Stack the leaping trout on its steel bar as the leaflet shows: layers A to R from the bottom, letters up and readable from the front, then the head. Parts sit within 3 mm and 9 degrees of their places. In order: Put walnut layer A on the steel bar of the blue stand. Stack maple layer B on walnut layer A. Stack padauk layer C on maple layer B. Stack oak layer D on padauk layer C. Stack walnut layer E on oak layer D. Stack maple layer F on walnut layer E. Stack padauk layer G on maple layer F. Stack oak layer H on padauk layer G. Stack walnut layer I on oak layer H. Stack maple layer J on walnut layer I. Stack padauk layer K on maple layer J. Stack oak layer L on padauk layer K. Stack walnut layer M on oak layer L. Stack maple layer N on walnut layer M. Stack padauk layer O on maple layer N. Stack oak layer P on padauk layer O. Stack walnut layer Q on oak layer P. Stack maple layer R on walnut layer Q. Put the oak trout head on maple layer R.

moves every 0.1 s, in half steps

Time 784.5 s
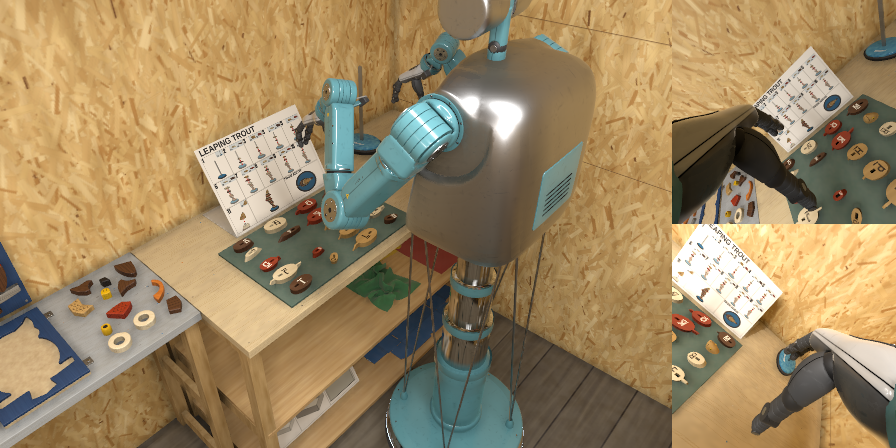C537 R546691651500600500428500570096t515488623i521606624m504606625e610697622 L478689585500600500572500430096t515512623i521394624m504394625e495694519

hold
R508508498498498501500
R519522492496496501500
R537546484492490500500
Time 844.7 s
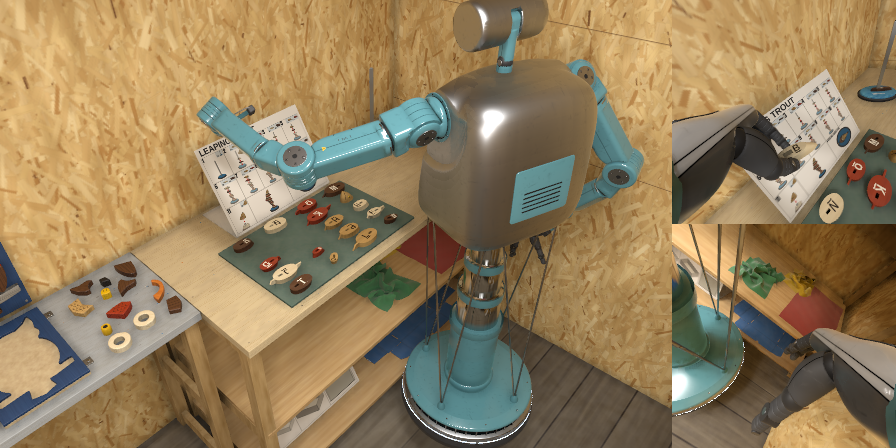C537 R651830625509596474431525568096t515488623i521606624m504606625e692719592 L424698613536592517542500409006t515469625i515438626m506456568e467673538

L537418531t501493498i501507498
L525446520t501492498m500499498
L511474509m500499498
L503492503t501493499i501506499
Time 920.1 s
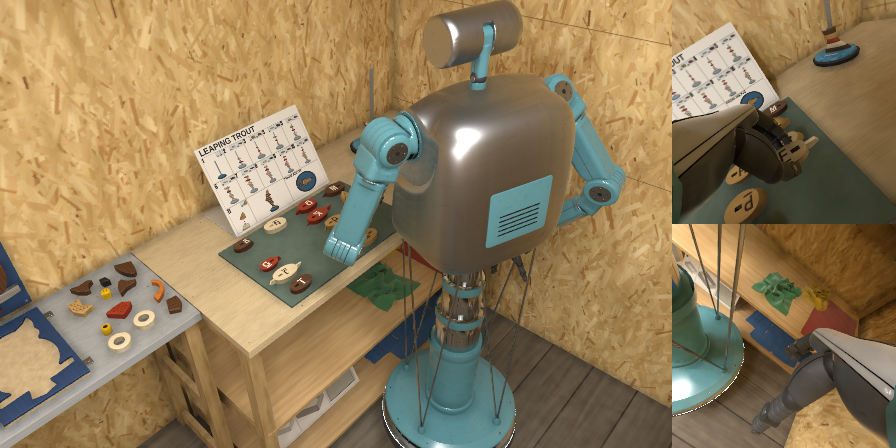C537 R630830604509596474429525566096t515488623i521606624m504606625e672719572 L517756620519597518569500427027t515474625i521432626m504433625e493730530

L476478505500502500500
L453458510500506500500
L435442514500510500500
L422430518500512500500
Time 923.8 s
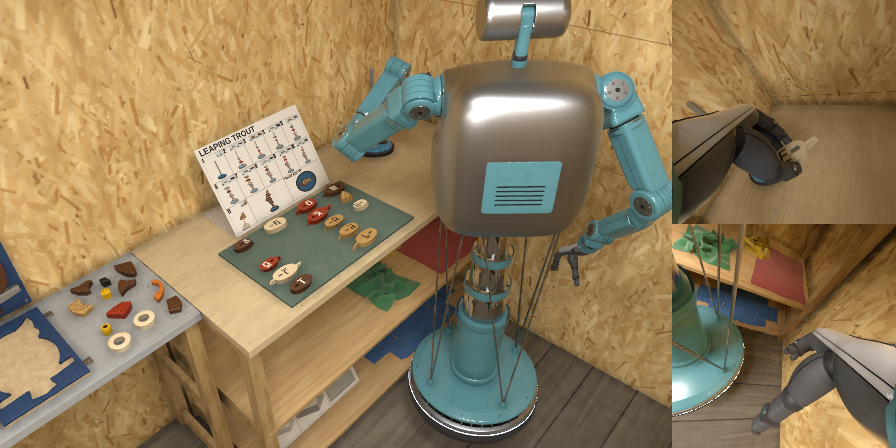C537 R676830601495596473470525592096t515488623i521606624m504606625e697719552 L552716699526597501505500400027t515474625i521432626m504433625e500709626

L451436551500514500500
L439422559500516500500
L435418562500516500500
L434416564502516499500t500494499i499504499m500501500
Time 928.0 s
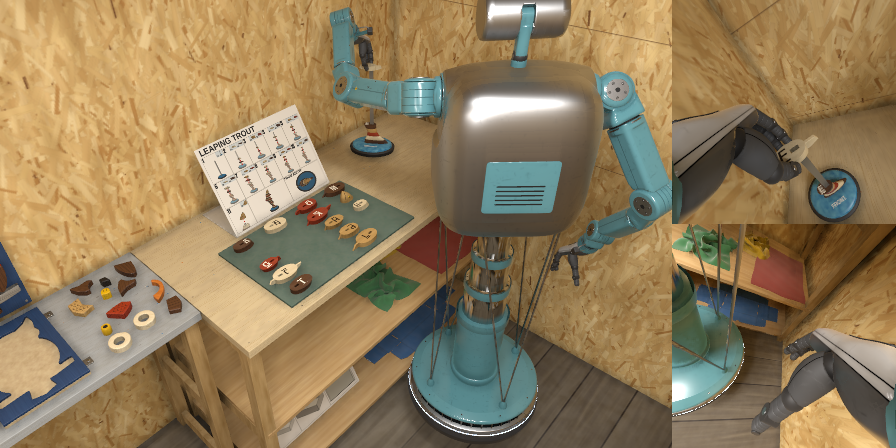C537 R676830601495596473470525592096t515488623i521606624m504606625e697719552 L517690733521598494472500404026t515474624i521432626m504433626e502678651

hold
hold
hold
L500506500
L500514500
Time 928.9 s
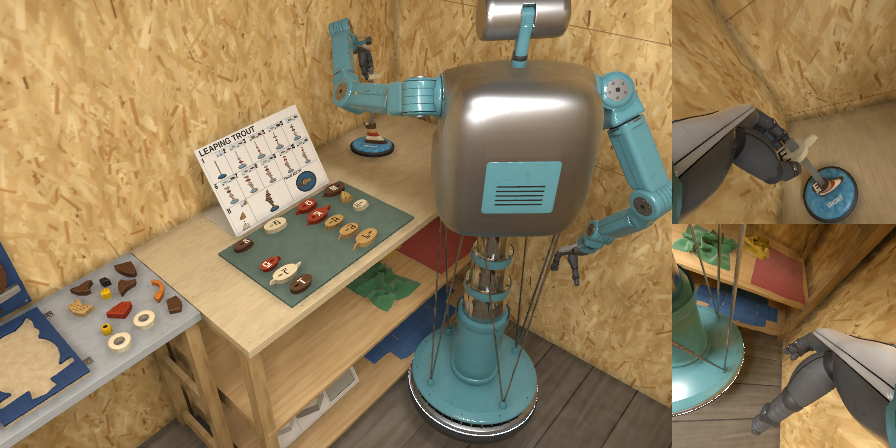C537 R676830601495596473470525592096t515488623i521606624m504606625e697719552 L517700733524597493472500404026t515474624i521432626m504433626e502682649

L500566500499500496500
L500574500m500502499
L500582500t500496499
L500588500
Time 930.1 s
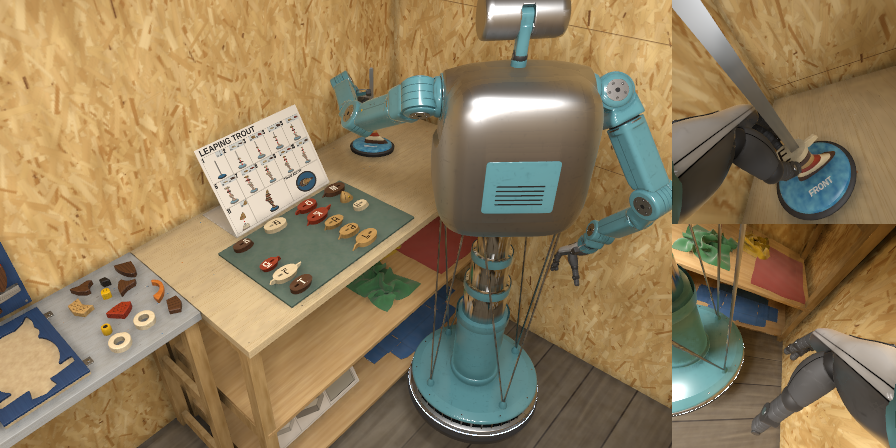C537 R676830601495596473470525592096t515488623i521606624m504606625e697719552 L517744733525597493472500404026t515474625i521432626m504433625e507699644

Lt500496499
hold
hold
L499498498t500498500i500502500m500501500
Lt500500501i500500501m500500501
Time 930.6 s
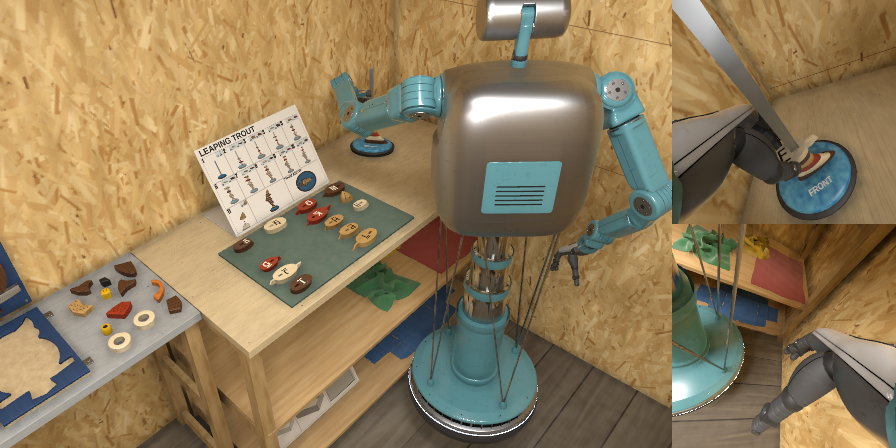C537 R676830601495596473470525592096t515488623i521606624m504606625e697719552 L517745733525597493472500404026t515474624i522432626m504434625e507699644

L500498500t500501500i500499500m500499500
L498498501t500502500i500499500m500498500
L494492502t500503499i500498499m500498499
L485484505t500503500i500497500m500497500
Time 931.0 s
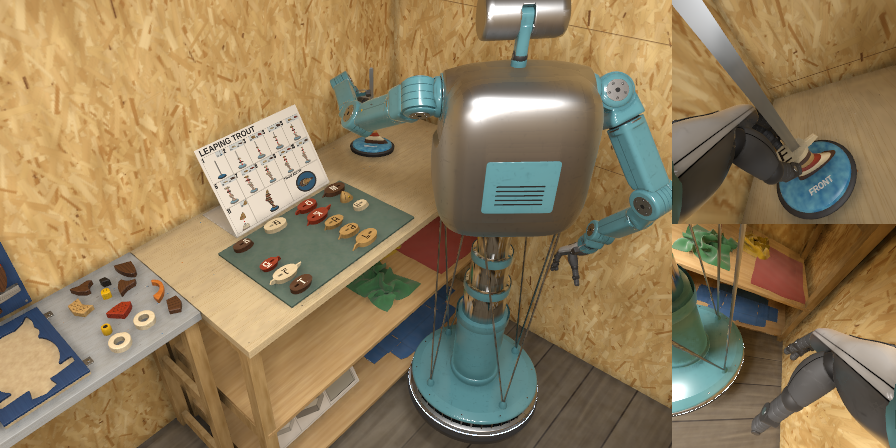C537 R676830601495596473470525592096t515488623i521606624m504606625e697719552 L517744733525597493472500404030t515476625i522429626m504431625e507698644

L469472509t500508500i500492500m500492500
L459462509t500508500i500493500m500492500
L452458500500498500500t500506500
L449460482500496500500t500502500i500499500
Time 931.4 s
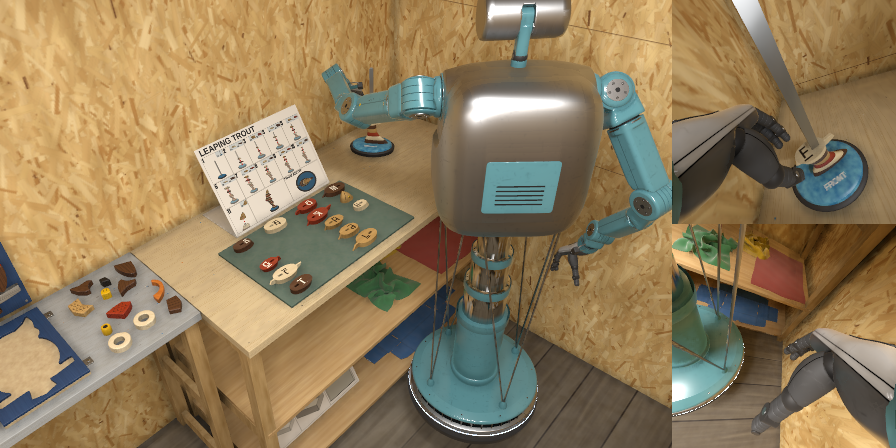C537 R676830601495596473470525592096t515488623i521606624m504606625e697719552 L509737735525597493473500404046t515484625i522422626m504423625e505693647

L447466449500490500500
L449474415500486500500
L452478391500484500500
L453480383500482500500
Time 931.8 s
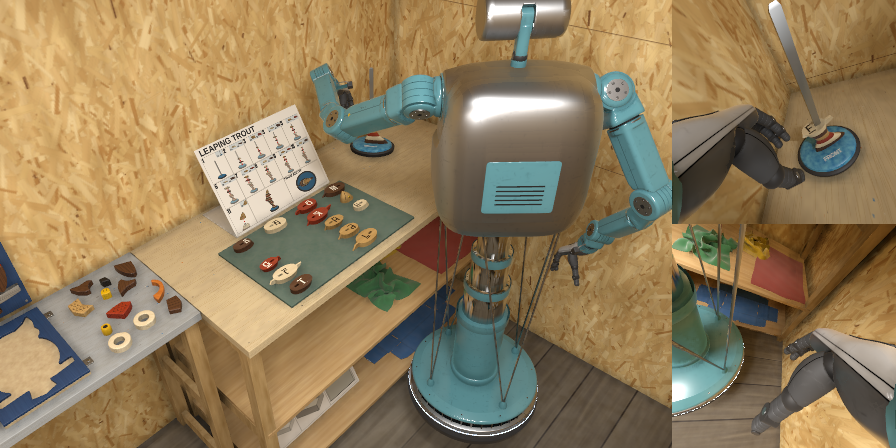C537 R676830601495596473470525592096t515488623i521606624m504606625e697719552 L497731719525597496482501402047t515484625i522422626m504423625e492698629

L455480382498482501500
L455480382497482499500
L456480384499484498500
L456480386499484498500
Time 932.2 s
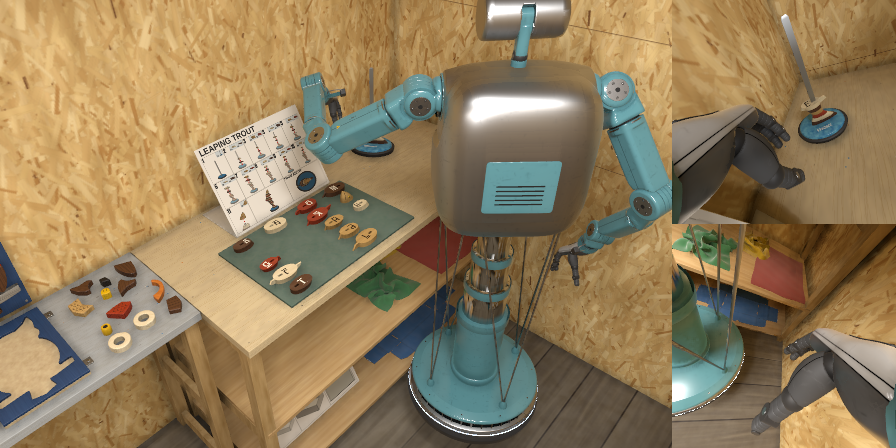C537 R676830601495596473470525592096t515488623i521606624m504606625e697719552 L488726694525597500495501400047t515484625i522422626m504423625e480697601

L456480384497482499500
L453482383497482499500
L451482381498482501500
L450484379498482501500
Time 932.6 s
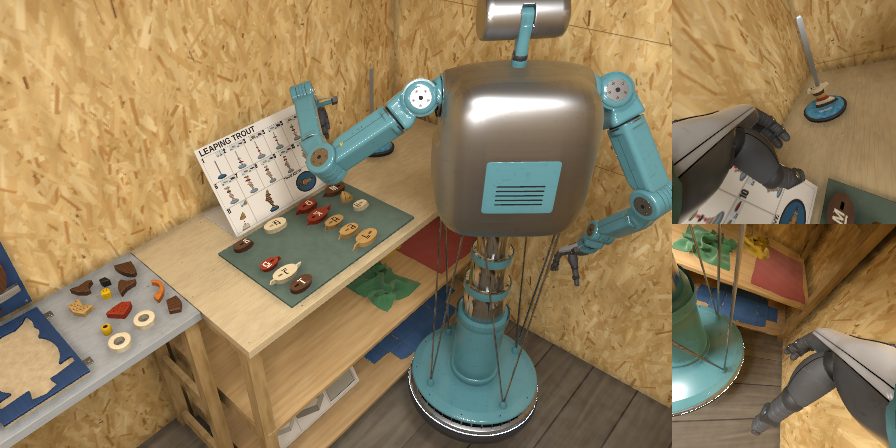C537 R676830601495596473470525592096t515488623i521606624m504606625e697719552 L479722673525597503506501400047t515484625i522422626m504423625e484701580

L450490379498480501500
L453498381497480499500
L453516383497482499500
L454532384497482499500
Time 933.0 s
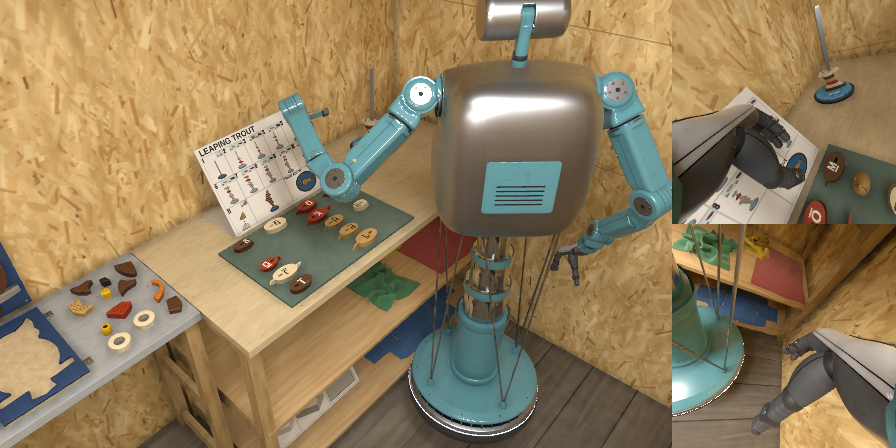C537 R676830601495596473470525592096t515488623i521606624m504606625e697719552 L468721645524597506522501402047t515484625i522422626m504423625e493706564

L452542385498482501500
L454546384498482501500
L456546386498482501500
L456546386498482501500
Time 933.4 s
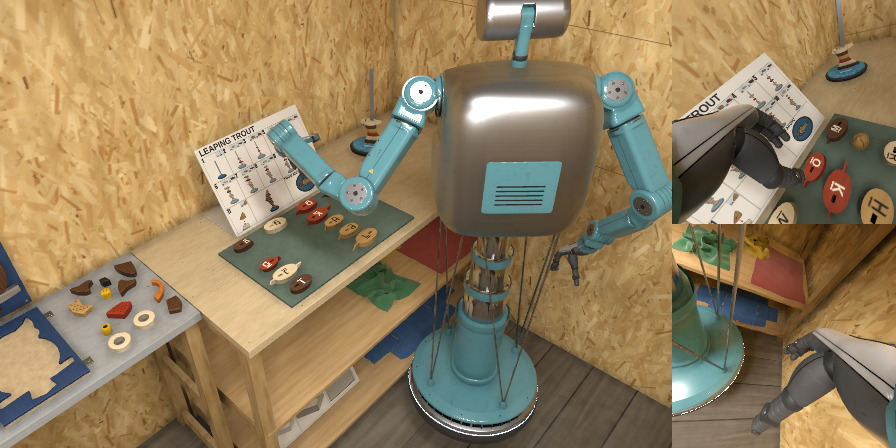C537 R676830601495596473470525592096t515488623i521606624m504606625e697719552 L459729624523597509533501406047t515484625i522422626m504423625e505708552

L455546388498482501500
L455546388498484501500
L455546388498484501500
L455546388498482501500
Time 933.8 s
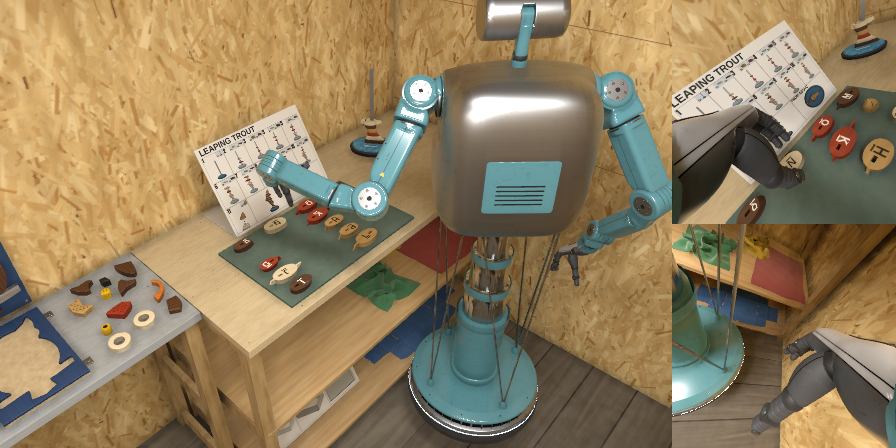C537 R676830601495596473470525592096t515488623i521606624m504606625e697719552 L448740597522597512546500411047t515484625i522422626m504423625e511708545

L455544388498482501500
L456544390498482501500
L459542395498482501500
L461540401499482503500
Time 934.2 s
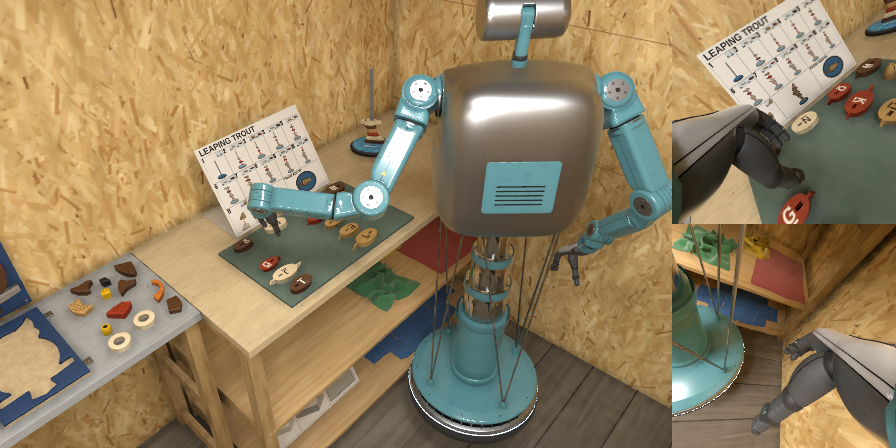C537 R676830601495596473470525592096t515488623i521606624m504606625e697719552 L438750574520597514557500418047t515484625i522422626m504423625e510705543

L463538409499476503500
L467538420498468501500
L475530439498470501500
L483522457496476501500
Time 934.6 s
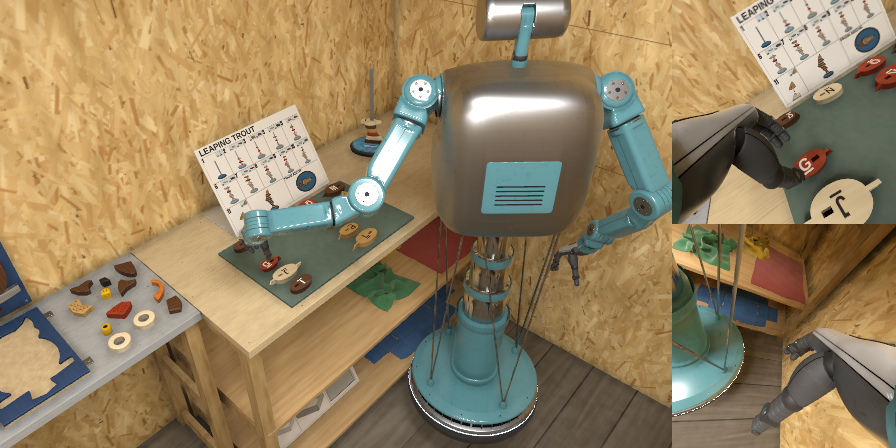C537 R676830601495596473470525592096t515488623i521606624m504606625e697719552 L432757558517597518571500429047t515484625i522422626m504423625e507703543

L492512480498484501500
L496504495
L498500501
hold
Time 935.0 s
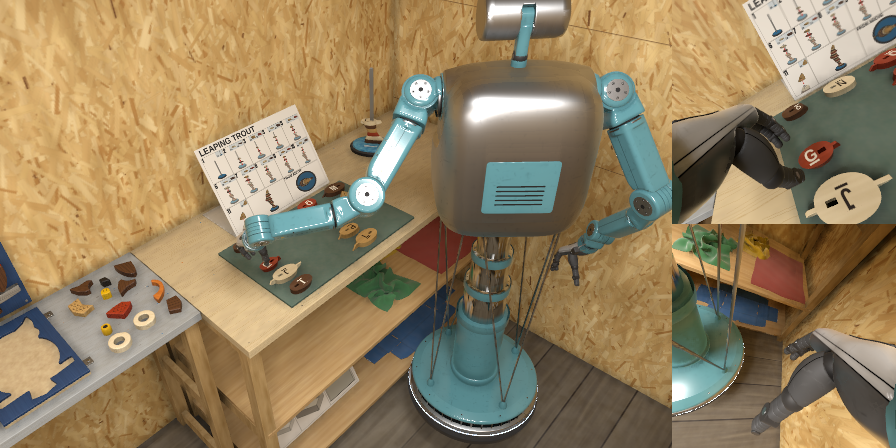C537 R676830601495596473470525592096t515488623i521606624m504606625e697719552 L430759554515597519577500436047t515484625i522422626m504423625e507703543

hold
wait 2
L504504505
L507510510
L514520519498502501500
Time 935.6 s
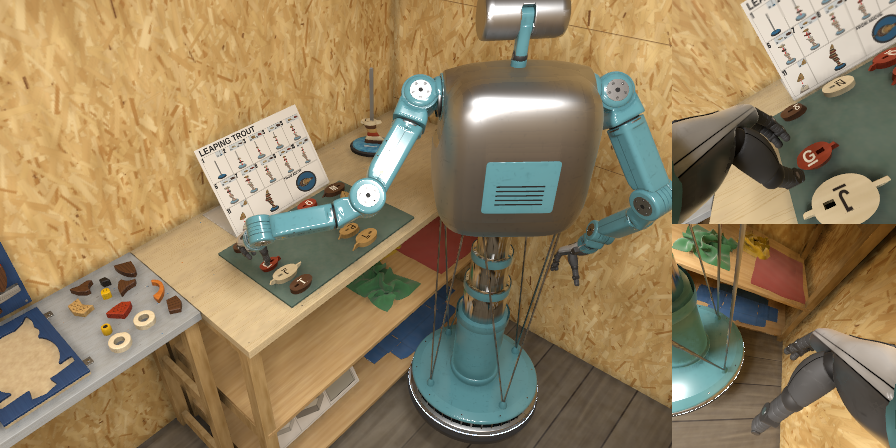C537 R676830601495596473470525592096t515488623i521606624m504606625e697719552 L431759555515597519577500436047t515484625i522422626m504423625e508704543

L518526524
L518528524
L514528519
L510528514
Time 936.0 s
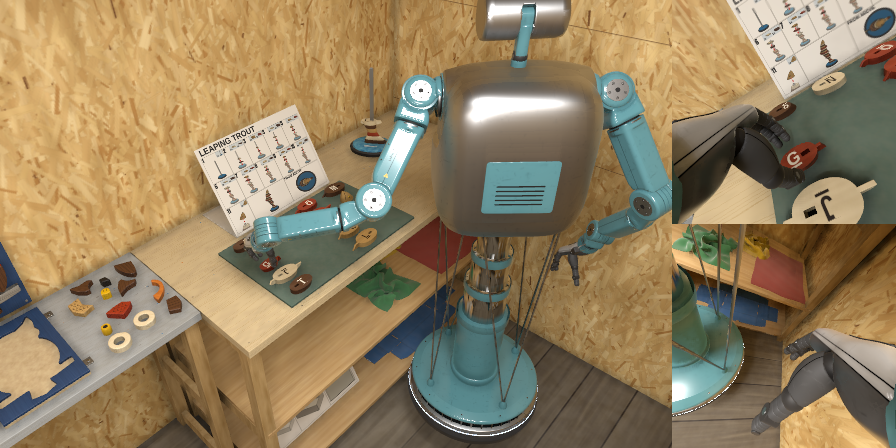C537 R676830601495596473470525592096t515488623i521606624m504606625e697719552 L434765560515597517576500436047t515484625i522422626m504423625e512708545

L507524508
L504516505
L503510503
L504506499
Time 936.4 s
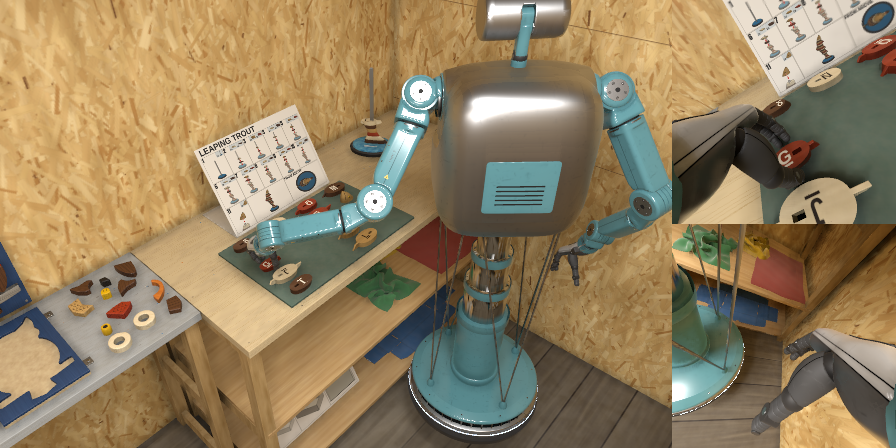C537 R676830601495596473470525592096t515488623i521606624m504606625e697719552 L436769561515597518576500436047t515484625i522422626m504423625e513710546

L503504497
L500502500
L499504503
L499506503m500499500
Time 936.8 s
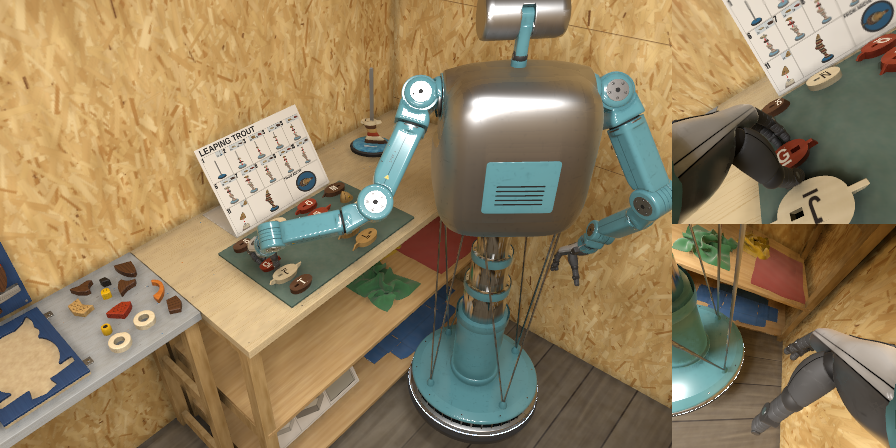C537 R676830601495596473470525592096t515488623i521606624m504606625e697719552 L436770561515597518576500436046t515484625i522422626m504423625e513710546

L498508501
hold
Lm500497502
Lm500496502
hold
Lt500497500i499504500m500500502
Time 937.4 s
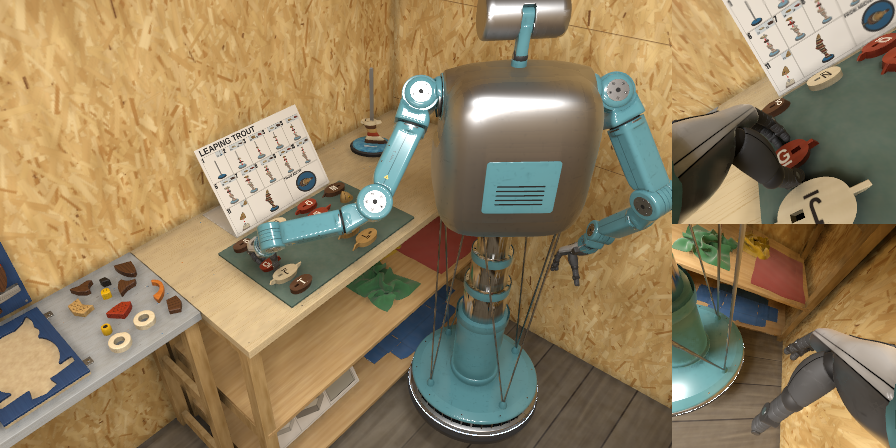C537 R676830601495596473470525592096t515488623i521606624m504606625e697719552 L435770561514597518576501436046t515484625i522422626m504425624e513710546

L502504499t500494499i499506499m500503501
L502502499t500494500i500507500m500504501
L502502499t500495500i500506500m500504500
Lt500496500i500505500m500505500
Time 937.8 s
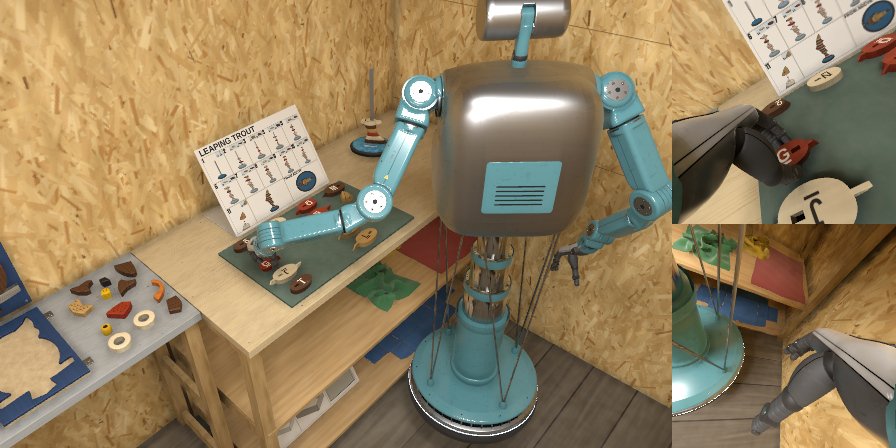C537 R676830601495596473470525592096t515488623i521606624m504606625e697719552 L435770561515597518576500436034t515478625i521430626m504428625e513710546

Lt500501500i500501500m500505500
Lt500501500m500505500
Lt500499500i500502500m500499500
Lt501493499i500504499m500499500e496512516
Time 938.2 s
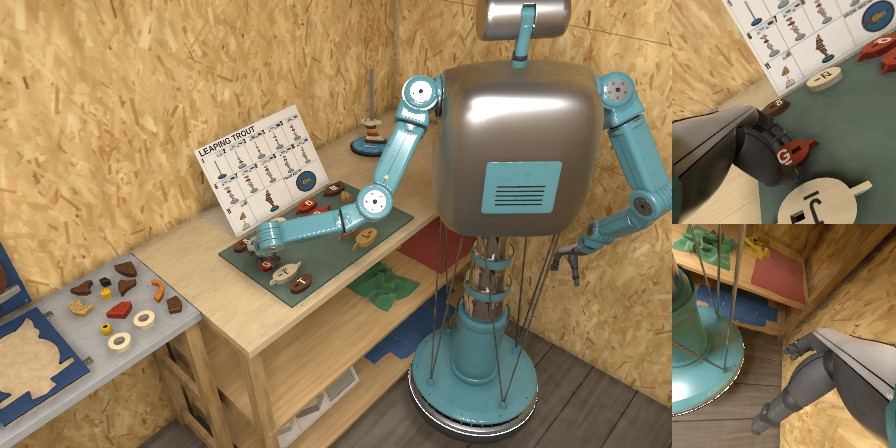C537 R676830601495596473470525592096t515488623i521606624m504606625e697719552 L435770561515597518576500435034t515479625i521431626m504431625e513710546

Lt501490499i500506499m500500499e496522528
Lt501492499m500502500e493522531
Le492520530
hold
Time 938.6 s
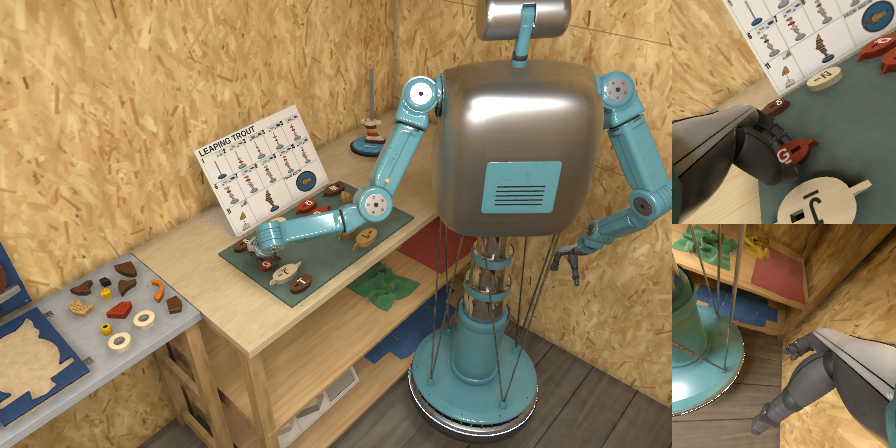C537 R676830601495596473470525592096t515488623i521606624m504606625e697719552 L435770561515597518577500436031t515477625i521431626m505431625e512714552

hold
hold
L500490500
L500476500
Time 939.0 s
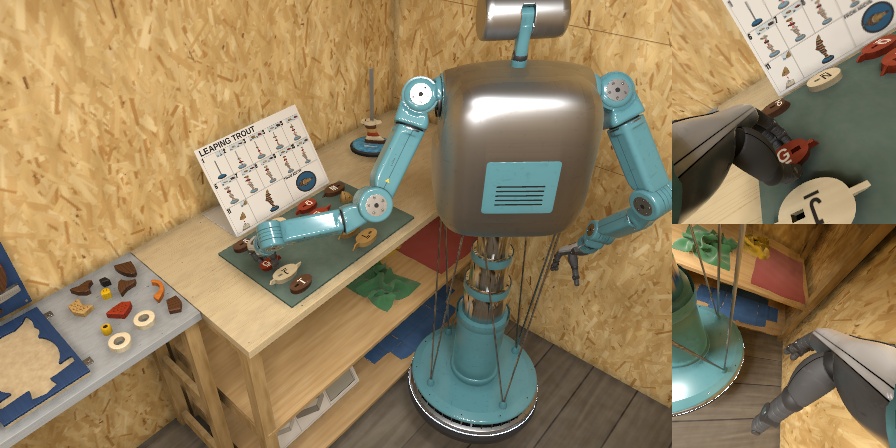C537 R676830601495596473470525592096t515488623i521606624m504606625e697719552 L436769561515597518576500436031t515477625i521431626m505430625e512715553

L500452500
L500438500t500494499
L500448500t500495499i500504499
L500466500
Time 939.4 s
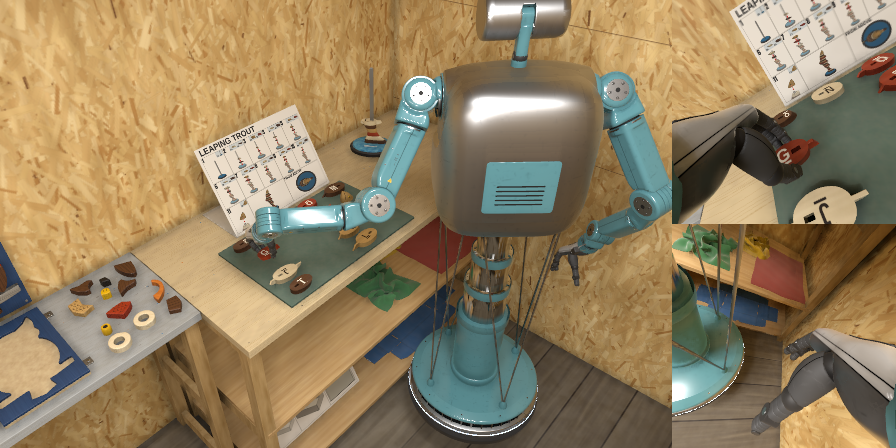C537 R676830601495596473470525592096t515488623i521606624m504606625e697719552 L436758561515597517577500436032t515478625i521431626m505431625e514713550

L500482500
hold
hold
hold
L505492515500504500500e503508510
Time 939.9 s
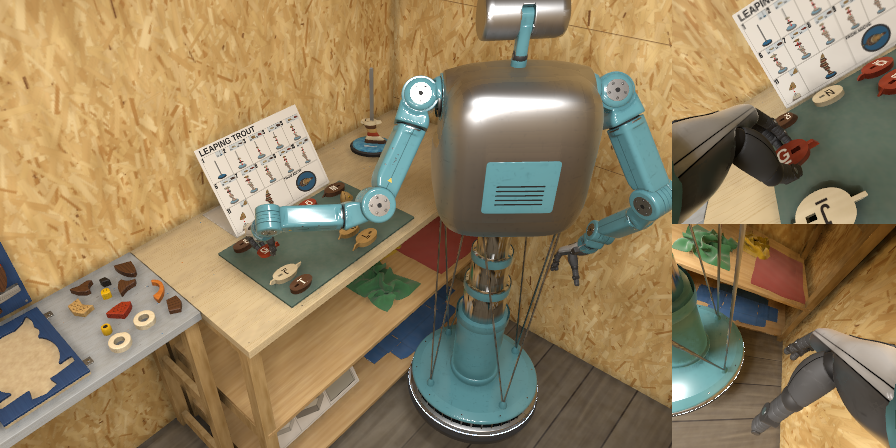C537 R676830601495596473470525592096t515488623i521606624m504606625e697719552 L436756561515597518577500436032t515478625i522431626m505431625e514713549

L513484536500506500500
L526472565500510500500
L536460589500514500500
L543452604502518499500t501494499i499505499
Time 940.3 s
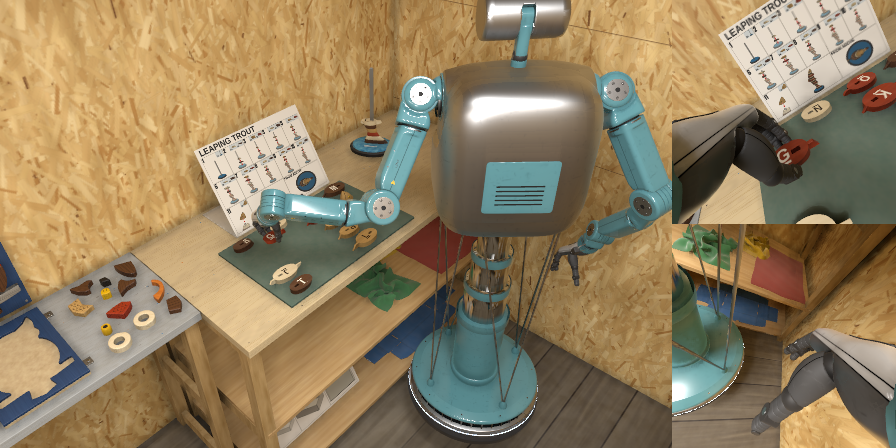C537 R676830601495596473470525592096t515488623i521606624m504606625e697719552 L440752571516597516573500431032t515478625i522431626m505431625e518717552

L545450612501518497500t501493499
L546450614501518497500
L546450614502518499500e493516531
L545450612502520499500e485514534
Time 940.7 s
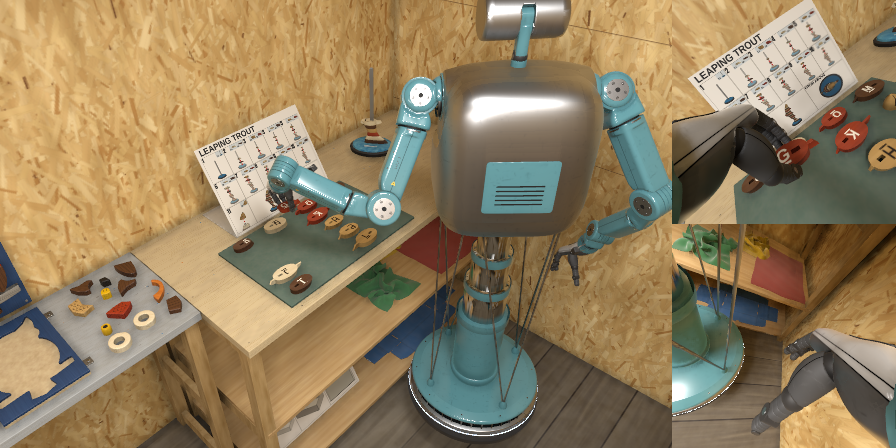C537 R676830601495596473470525592096t515488623i521606624m504606625e697719552 L451740597518597514562500421032t515478625i521431626m504431625e519720557

L543448612502520499500e475508535
L545448612501518497500e469504537
L545448612501518497500e460492525
L544450614502518499500e451482519
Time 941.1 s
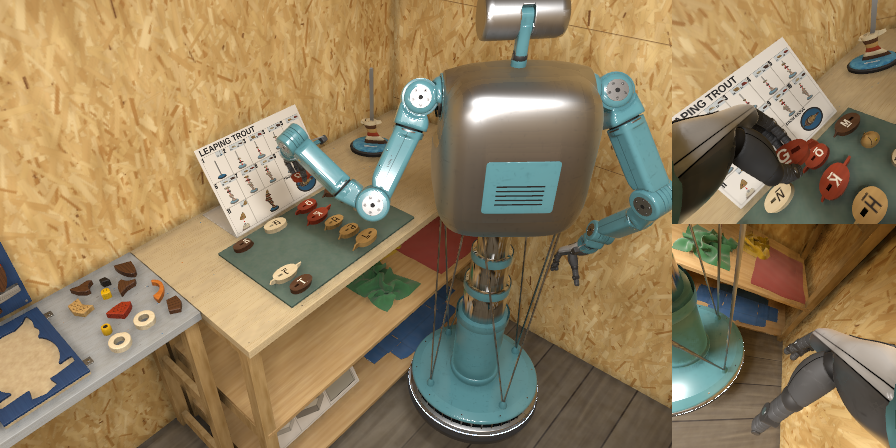C537 R676830601495596473470525592096t515488623i521606624m504606625e697719552 L461729621520597511550500414032t515478625i521431626m504431625e512721564

L545450612500518500500
L545450612502518499500
L545450612502518499500
L545448612502518499500
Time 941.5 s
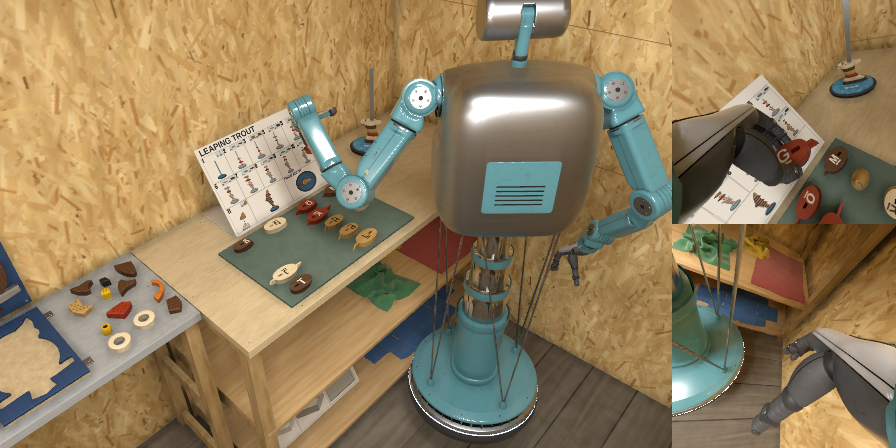C537 R676830601495596473470525592096t515488623i521606624m504606625e697719552 L471718645522597508538499408032t515478625i521431626m504431625e500717573

L543448612502518499500
L543450612502518499500
L544450614502518499500
L546448614502518499500
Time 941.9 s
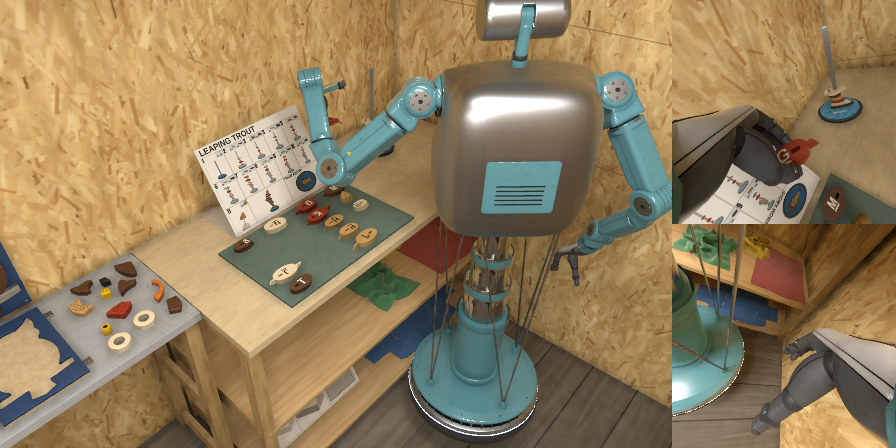C537 R676830601495596473470525592096t515488623i521606624m504606625e697719552 L480707669523597505525499403032t515478625i521431626m504431625e487707590

L545448612502518499500e459438590
L546450614502518499500e471436595
L544450614502518499500e480432596
L541450607502516499500e491434593
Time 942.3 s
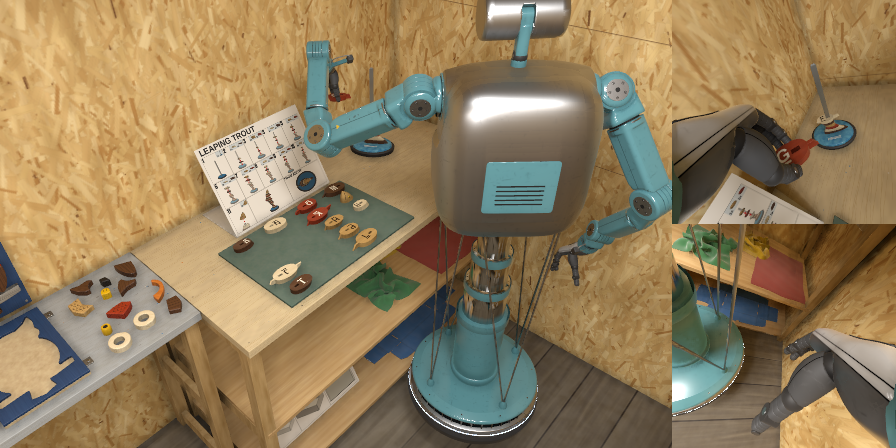C537 R676830601495596473470525592096t515488623i521606624m504606625e697719552 L491697692523597501512498401032t515478625i521431626m504431625e480693610

L538454601504516499500e511448595
L538456603503516497500e532462605
L542458608504518499500
L545468605504522499500
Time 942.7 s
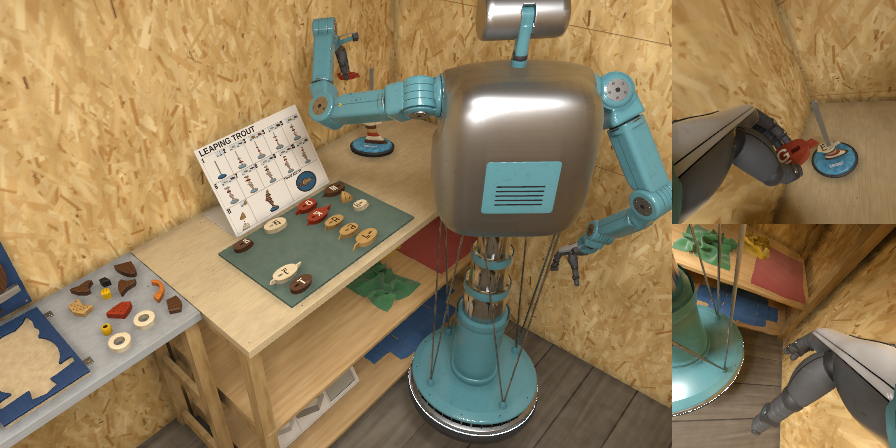C537 R676830601495596473470525592096t515488623i521606624m504606625e697719552 L498688711524597499502498400032t515478625i521431626m504431625e486683632

L543482600502524499500
L539494593502524499500
L535500586504522501500
L529502568504518501500
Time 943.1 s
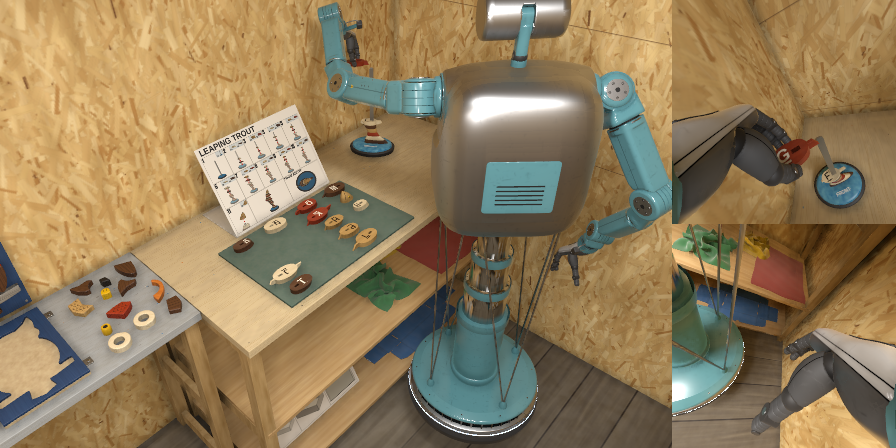C537 R676830601495596473470525592096t515488623i521606624m504606625e697719552 L506685731524597495485499401032t515478625i521431626m504431625e499673650

L520502546503514501500
L512502526
hold
hold
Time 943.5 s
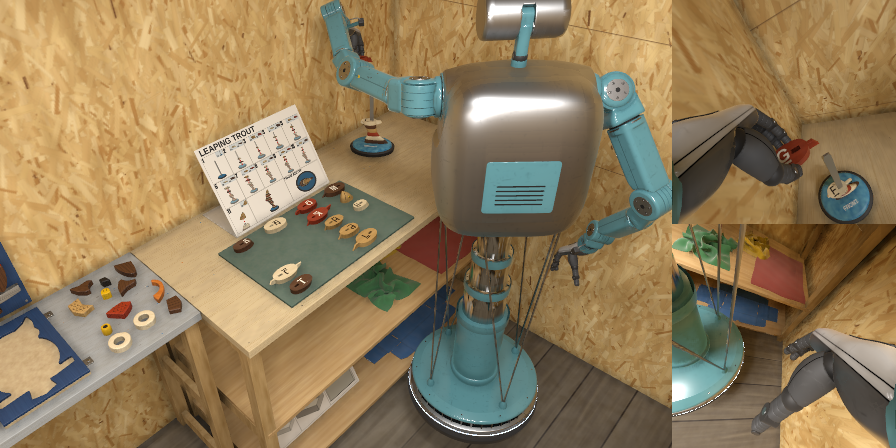C537 R676830601495596473470525592096t515488623i521606624m504606625e697719552 L510685739523597494477500403032t515478625i521431626m504431625e505667656

hold
hold
hold
hold
L507500496501500502500
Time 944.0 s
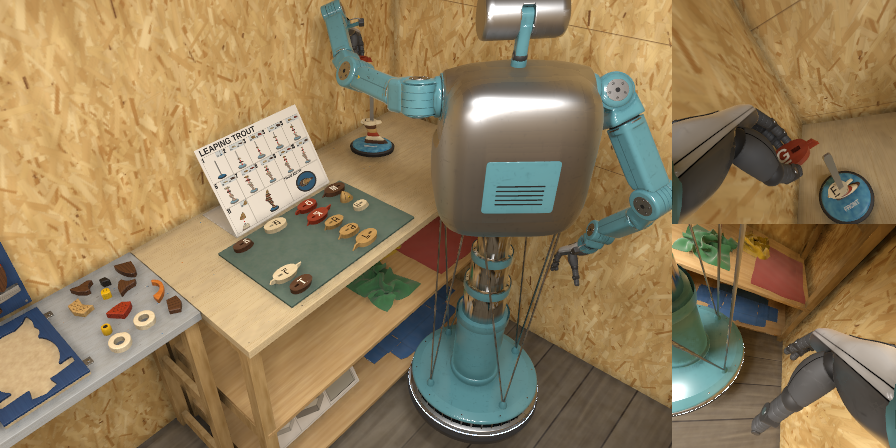C537 R676830601495596473470525592096t515488623i521606624m504606625e697719552 L510685739523597495477500403032t515478625i521431626m504431625e505667655

L514502490501500504500
L520504483501500504500
L526504482501498504500
L526506482
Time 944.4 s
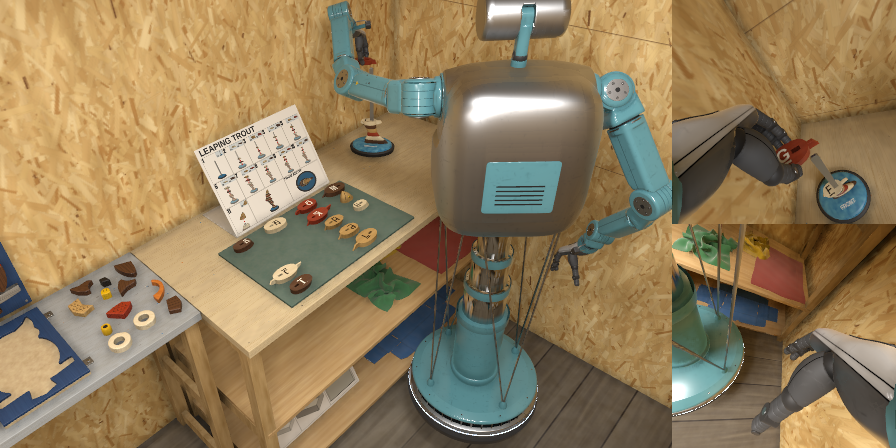C537 R676830601495596473470525592096t515488623i521606624m504606625e697719552 L514686737520598496478500402032t515478625i521431626m504431625e503673653

L522508483
L515508487
L508510493
L504510499
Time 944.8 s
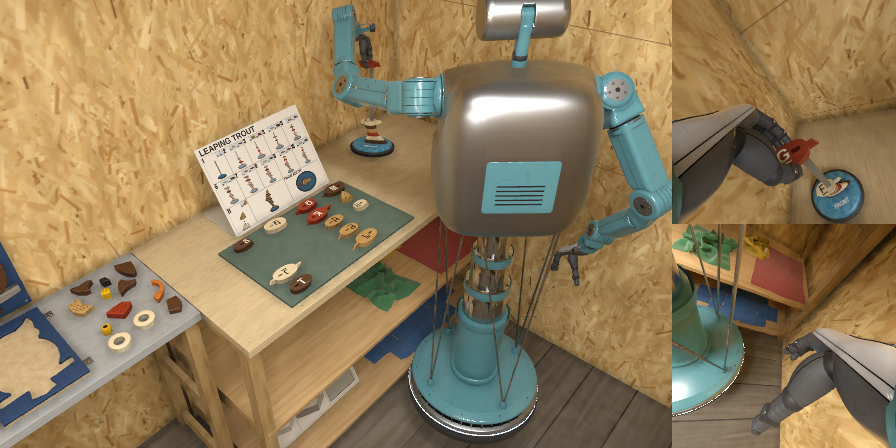C537 R676830601495596473470525592096t515488623i521606624m504606625e697719552 L517688734520598496478500402032t515478625i521431626m504431625e502677651

L502514499
L500514500
L500512500
hold
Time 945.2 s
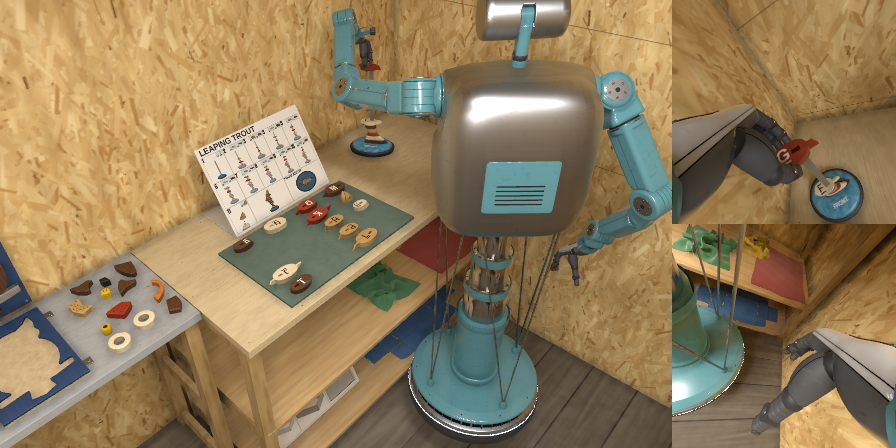C537 R676830601495596473470525592096t515488623i521606624m504606625e697719552 L517690734520598496478500402032t515478625i521431626m504431625e501679651

L500502500
hold
hold
Lt500493499i500505499m500502499
hold
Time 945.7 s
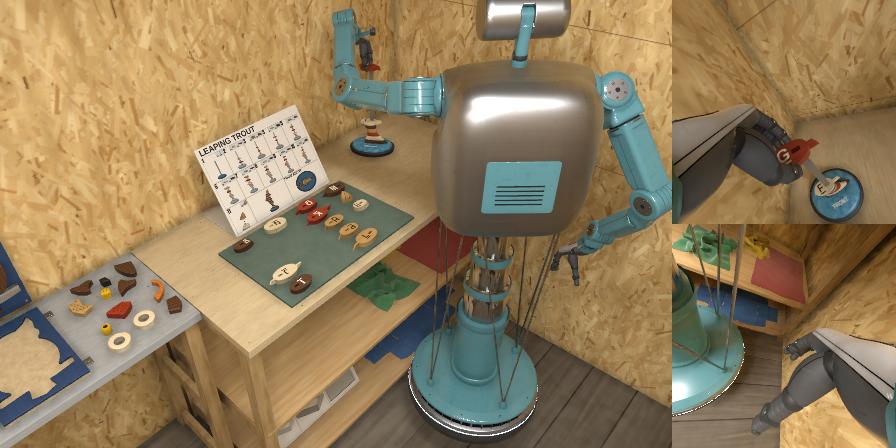C537 R676830601495596473470525592096t515488623i521606624m504606625e697719552 L517691734520598496478500402031t515478625i521431626m504431625e501679650

hold
L500506500t500495499i500504499
L500514500
L500524500
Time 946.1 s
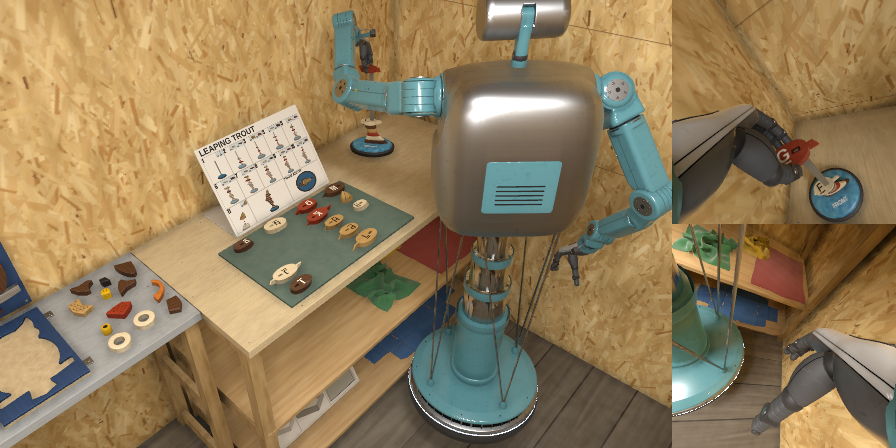C537 R676830601495596473470525592096t515488623i521606624m504606625e697719552 L517693734520598496478500402032t514478625i521431625m504431625e501680650

L498532501499500498500i500503500
L498544501499500496500
L498552501498500494500
L500562500
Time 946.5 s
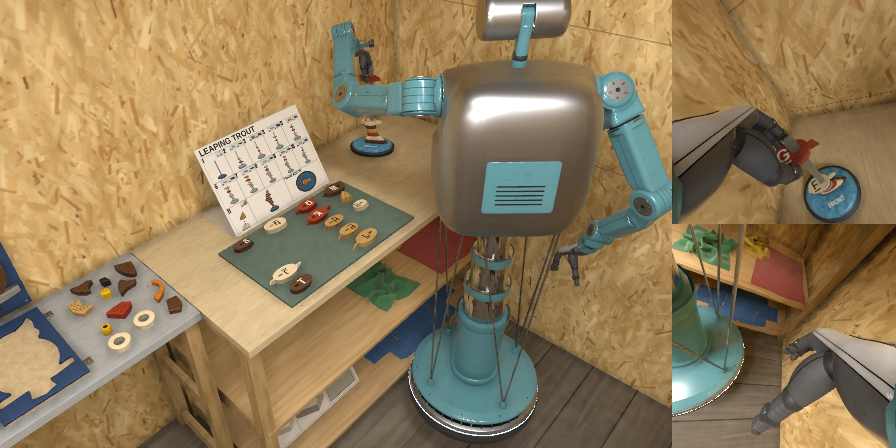C537 R676830601495596473470525592096t515488623i521606624m504606625e697719552 L517702734523597495478500402032t514478624i521431626m504431625e501684648

L500568500
L500576500
L500582500
L500586500
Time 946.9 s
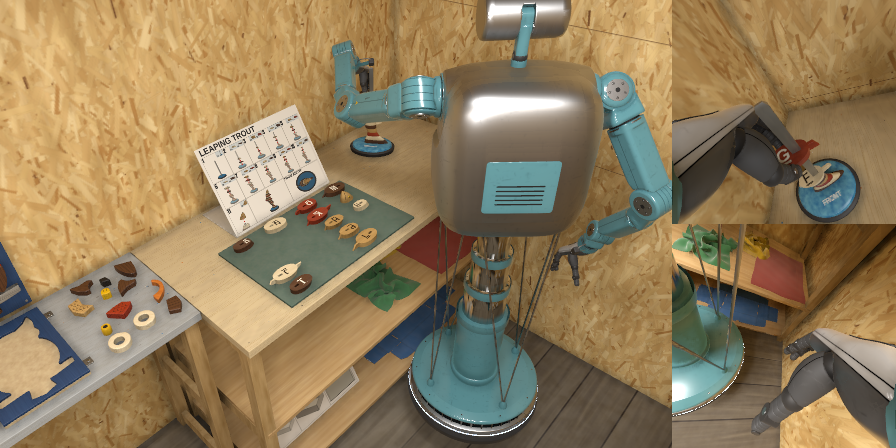C537 R676830601495596473470525592096t515488623i521606624m504606625e697719552 L517719734523597495478500402032t514478624i521431626m504431625e502691645

L500586500
L500582500
L500576500
L500560500
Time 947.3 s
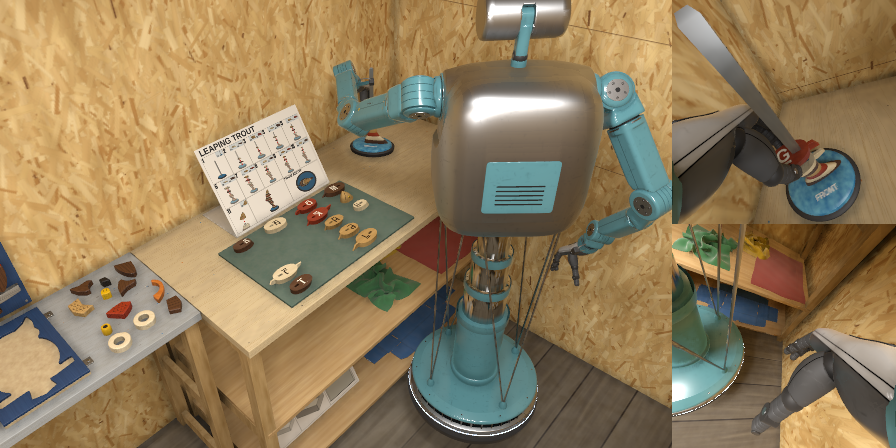C537 R676830601495596473470525592096t515488623i521606624m504606625e697719552 L517736734523597495478500402032t514478624i521431626m504431625e504697643

L499544498
L500526500
L500514500
hold
